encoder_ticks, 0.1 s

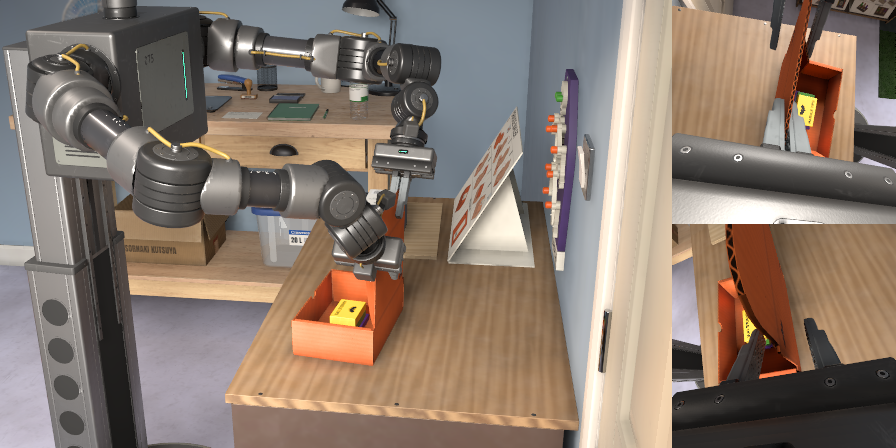R joints 77 40 -90 81 -48 28 49, 589 -159 172, -1 74 -67, 100 -2 -3, 46. L joints 84 9 -77 69 -70 10 59, 595 -45 241, -4 -57 -82, -100 3 3, 2. Torso joints 821. Base. Camera 902 -1486 785, -26 90 -36, 96 27 -2
2929,2498,1023,2967,1505,2365,2603,46,2999,2154,1167,2830,1252,2164,2715,2,821,0,0,2048

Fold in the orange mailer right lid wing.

2929,2510,1023,2972,1503,2370,2596,6,2998,2153,1168,2830,1253,2165,2716,0,821,0,0,2048
